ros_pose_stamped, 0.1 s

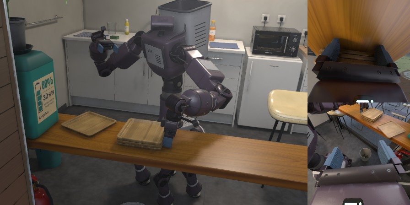R 462 -90 1165, -3 96 -29, 99 7 12, 94. L 510 648 918, 7 -8 -99, 71 71 -1, 93. Camera 1222 1596 1574, -51 -77 -38, -84 53 4
right_pose: {position: {x: 0.4615, y: -0.0901, z: 1.1655}, orientation: {x: -0.522, y: -0.609, z: -0.441, w: 0.404}}
right_gripper: {position: 0.0940}
left_pose: {position: {x: 0.5103, y: 0.6479, z: 0.9182}, orientation: {x: 0.383, y: 0.922, z: -0.024, w: 0.045}}
left_gripper: {position: 0.0931}

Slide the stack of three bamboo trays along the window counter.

right_pose: {position: {x: 0.4614, y: -0.0901, z: 1.1655}, orientation: {x: -0.521, y: -0.609, z: -0.441, w: 0.404}}
left_pose: {position: {x: 0.5032, y: 0.6553, z: 0.9272}, orientation: {x: 0.383, y: 0.922, z: -0.024, w: 0.045}}
